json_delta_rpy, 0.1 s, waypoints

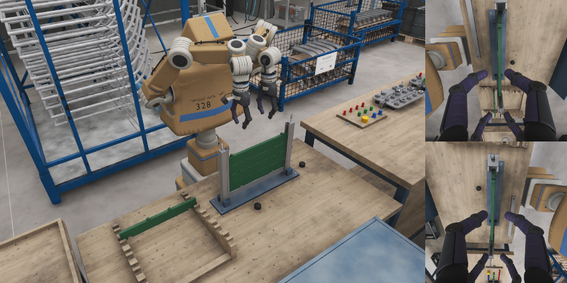R 398 -61 1128, 0 0 -100, -100 0 0, 30, tips 0 -23 146, 0 23 146. L 397 70 1127, 0 -1 -100, 100 1 0, 30, tips 0 24 146, 0 -23 147. Base. Camera 1247 -690 1779, -71 41 -57, 53 84 -5

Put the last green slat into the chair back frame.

{"right": {"position": {"x": 0.0, "y": -2.1, "z": 0.0}, "rotation": {"roll": 0.1, "pitch": -0.1, "yaw": 0.0}, "thumb": {"thumb_x": 0.0, "thumb_y": -0.8, "thumb_z": 0.0}, "index": {"index_x": 0.0, "index_y": 0.2, "index_z": 0.0}}, "left": {"position": {"x": 0.1, "y": -2.1, "z": 0.2}, "rotation": {"roll": 0.4, "pitch": -0.2, "yaw": -0.5}, "thumb": {"thumb_x": 0.0, "thumb_y": 0.9, "thumb_z": -0.1}, "index": {"index_x": 0.0, "index_y": -1.6, "index_z": 0.0}}, "base": {"forward": -2.3, "left": -57.8, "turn_left": -0.1}}
